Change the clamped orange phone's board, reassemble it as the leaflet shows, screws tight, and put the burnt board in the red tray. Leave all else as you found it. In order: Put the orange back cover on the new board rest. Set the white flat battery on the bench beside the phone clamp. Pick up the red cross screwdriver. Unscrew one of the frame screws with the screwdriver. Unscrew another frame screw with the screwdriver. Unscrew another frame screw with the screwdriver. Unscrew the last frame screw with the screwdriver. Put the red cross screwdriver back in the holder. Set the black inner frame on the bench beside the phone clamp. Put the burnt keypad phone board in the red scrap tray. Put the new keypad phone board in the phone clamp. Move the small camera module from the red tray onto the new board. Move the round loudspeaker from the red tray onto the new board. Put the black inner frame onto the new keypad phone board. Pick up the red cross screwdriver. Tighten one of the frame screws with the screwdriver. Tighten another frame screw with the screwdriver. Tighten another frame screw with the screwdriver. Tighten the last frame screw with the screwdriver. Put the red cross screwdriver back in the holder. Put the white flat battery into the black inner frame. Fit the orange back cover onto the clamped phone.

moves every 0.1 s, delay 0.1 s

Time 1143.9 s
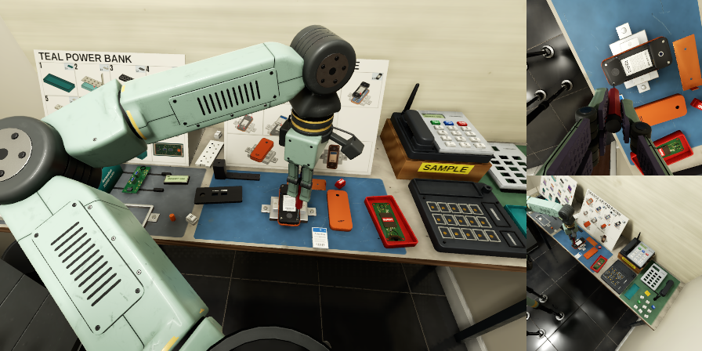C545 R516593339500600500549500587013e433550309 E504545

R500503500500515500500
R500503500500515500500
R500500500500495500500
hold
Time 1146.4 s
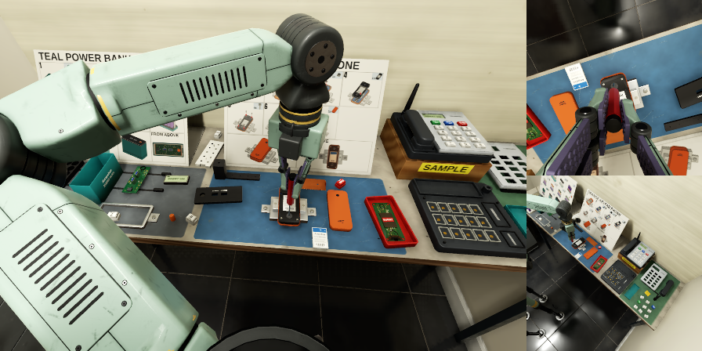C545 R511590339500600500405500532013e430542301 E504545

R495500500500448500500e498498495
R495500501500449500500e497502497
R495500500500449500500e499500497
R496500500500453500500e497502498
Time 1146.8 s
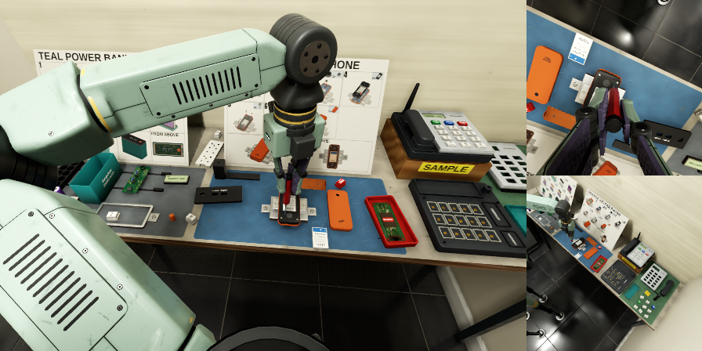C545 R509590340500600500409500460013e429541299 E504545

R497502500500464500500e498499497
R498504500500477500500
R499503500500488500500
R499502500
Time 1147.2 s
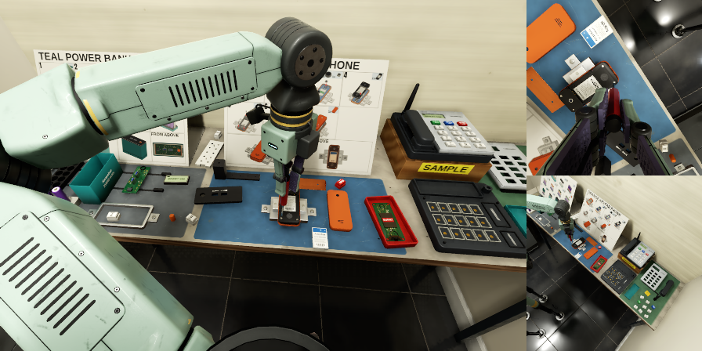C545 R508591339500600500437500422013e428541297 E504545

hold
R500501500
hold
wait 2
R500501500
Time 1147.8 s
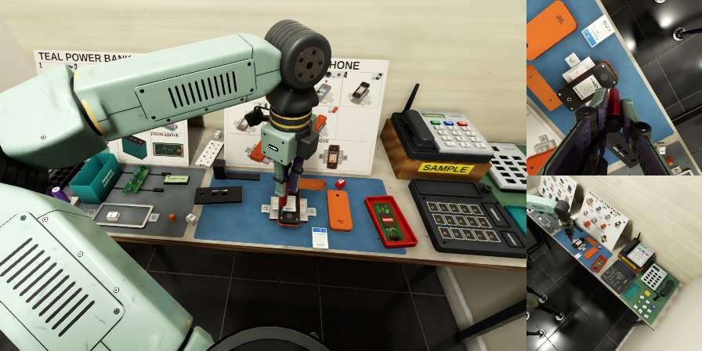C545 R508592340500600500437500422013e428541297 E504545

R499503500
R499505500500499500500
R500505500
R500504500
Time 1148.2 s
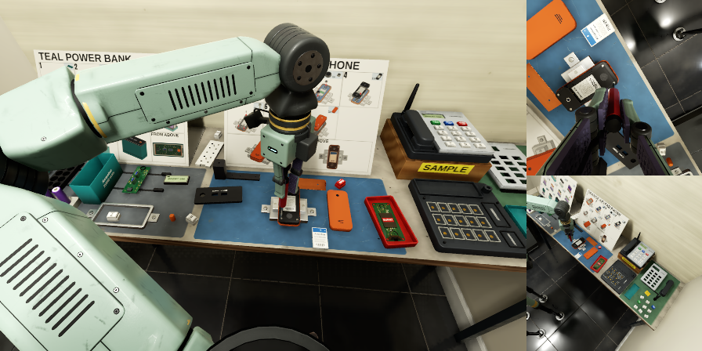C545 R507593340500600500438501422013e428541297 E504545

hold
hold
R500504500499523500500
R500504500500545500500
R499504500500555500500e497531515
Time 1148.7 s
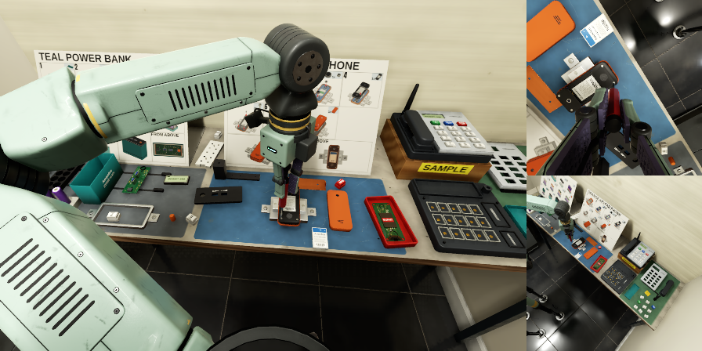C545 R507593340500600500429500429013e428543298 E504545

R499504500500555500500e498522510
R499504500499556500500e500512506
R500504500499557501500e499504502
R500504500500557501500e500505503
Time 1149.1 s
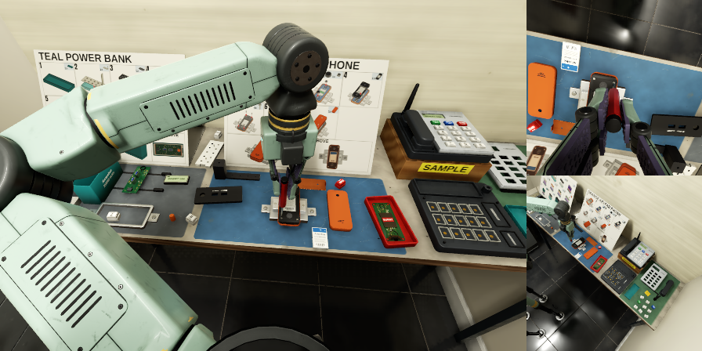C545 R507593340501600500400501500013e427551302 E504545

R500504500500557501500e500500500
R499504501499557500500e500501500
R499504501499556500500e500500500
R500504500500556501500e500498499
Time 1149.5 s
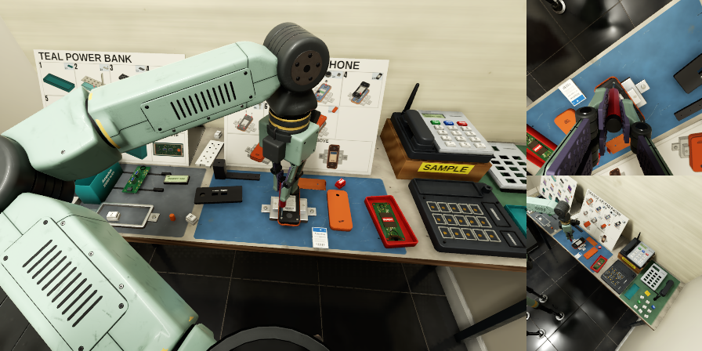C545 R507592340500600500431500572013e427551302 E504545

R500504500500555501500e500501501
R500504500500556501500e501502502
R500504501499556501500e500504503
R500504500500556501500e501499500
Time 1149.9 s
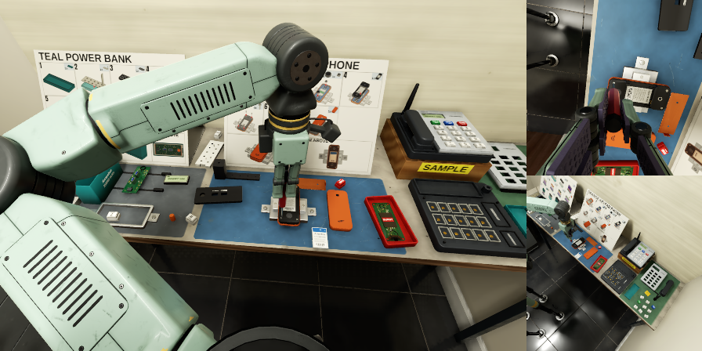C545 R507593340500600500513499599013e427551302 E504545

R500504500500557501500e500500500
R500504500500556501500e500499500
R500504501499556501500e500504503
R500504500499557501500e500502502
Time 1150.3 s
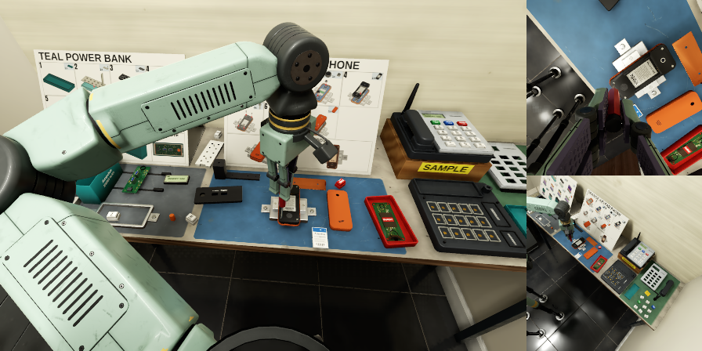C545 R507593340500600501581499559013e427551303 E504545

R500504500500556501500e500499500
R500504500500557500500e500501500
R500503500500553500500e501496498
R500501500500534501500e501492497
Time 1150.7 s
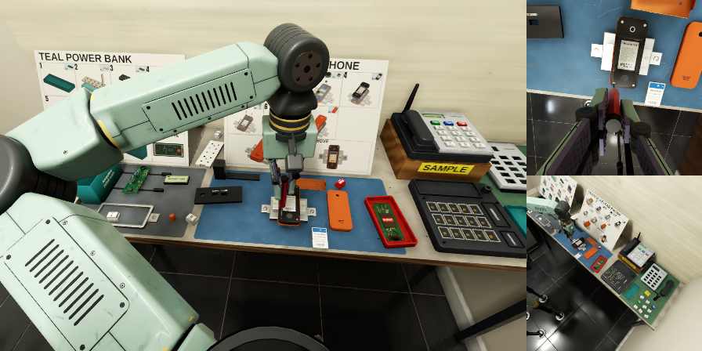C545 R508593340501600500600499493013e427551303 E504545

R500499500500513501500
R500498500
R500497500500497500500
R500498500500476500500
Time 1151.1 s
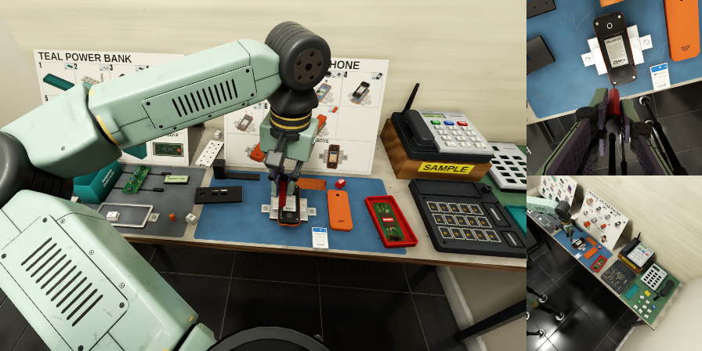C545 R508592340500600500593500463013e428549302 E504545

R500499500500454500500e500485491
R499500500500443500500
R499500500500441499500e501488492
R499500501500440499500e500496497
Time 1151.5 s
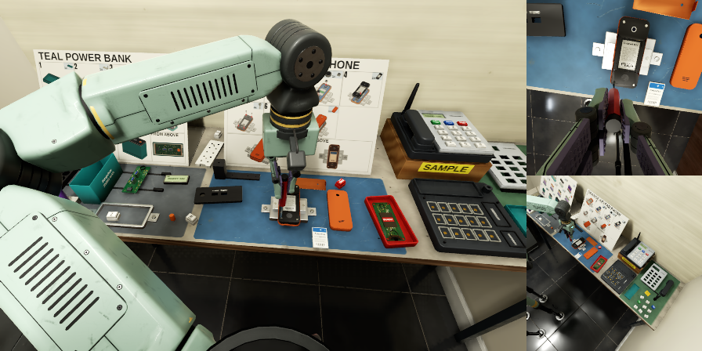C545 R507592340500600500599500516013e428543299 E504545

R500500500500441500500e500500500
R500500500500442500500e500502501
R500500500500440500500e500499499
R499500500500441500500e500497498
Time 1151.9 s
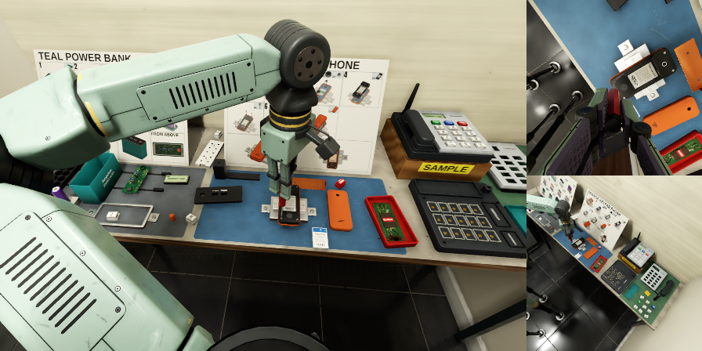C545 R507592340500600500552500585013e428542298 E504545

R499500500500441500500e500501500
R500500499500442500500e499503501
R500500499500440500500e500500500
R500500499500441500500e500501501
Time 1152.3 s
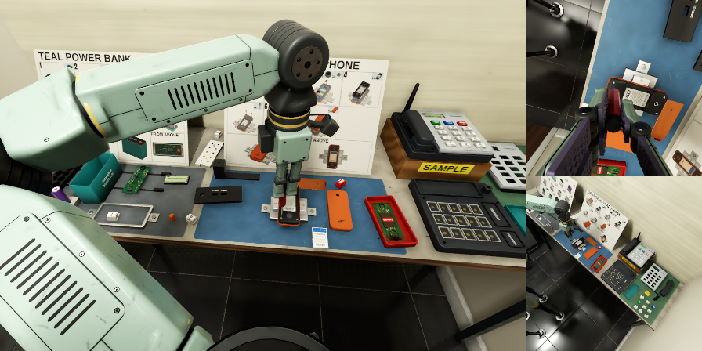C545 R507592340500600500470500595013e428542298 E504545

R500500499500441500500e500499499
R500500500500440500500e501497498
R500500500500441500500e500500500
R500500500500440500500e500503502
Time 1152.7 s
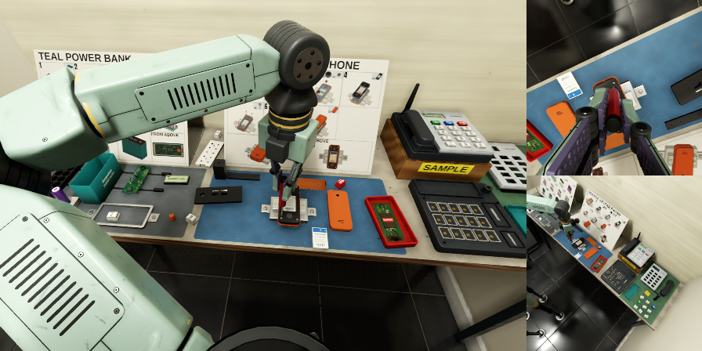C545 R507592340500600500409500541013e428541297 E504545

R501500500500440500500e500500501
R501500500500440500500e501497499
R501500499500440500500e500499500
R500500500500440500500e499504502
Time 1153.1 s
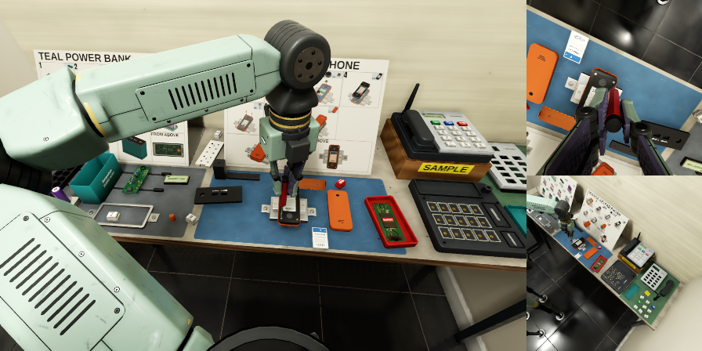C545 R507592340500600500410500457013e428542297 E504545

R500500500500444500500e501499500
R500501500500464500500
R500502500500486500500
R500504500
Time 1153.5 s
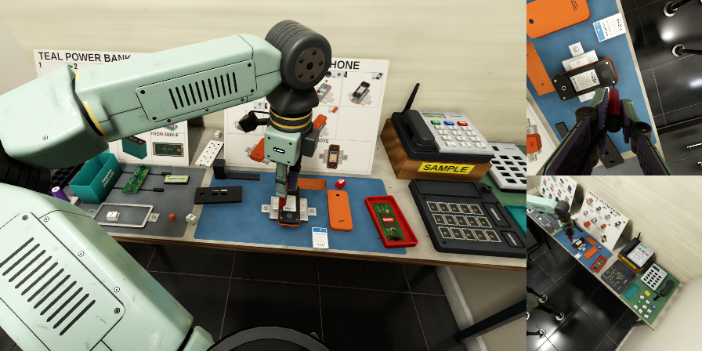C545 R507592339500600500461500408013e428541297 E504545

R500505500
R500504500500500500500
hold
hold
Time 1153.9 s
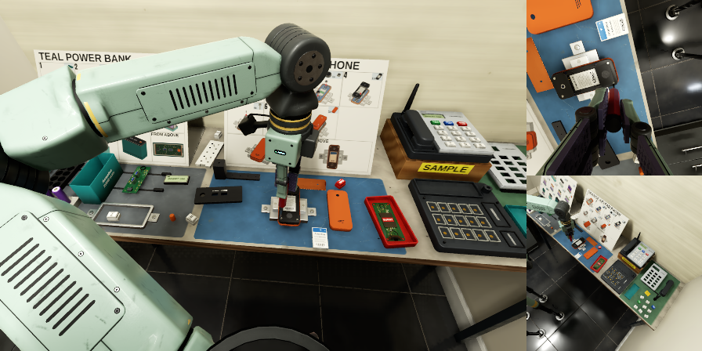C545 R507593340500600500463500407013e428541297 E504545

R501501500
R502499499
R502498499
R501499499
R500502500
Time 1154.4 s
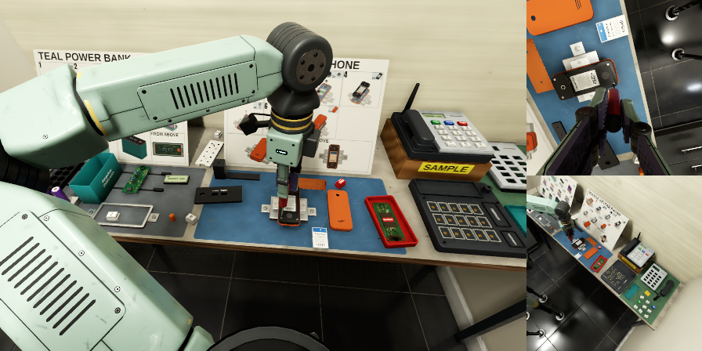C545 R508592339500600500463500407013e429540297 E504545

R500505500
hold
R500504500
hold
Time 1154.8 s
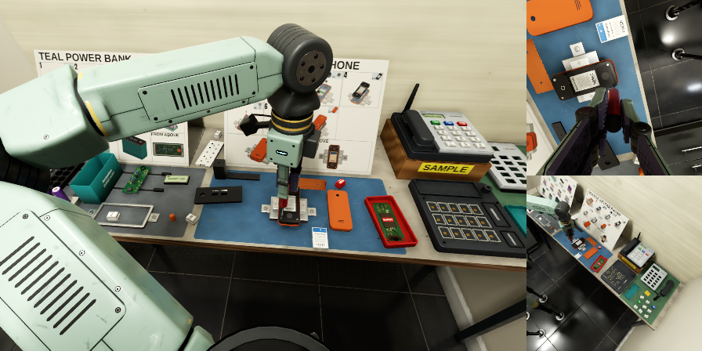C545 R508593339500600500463500407013e429541297 E504545

hold
R500501500
R500499500
R500498500
R500499500
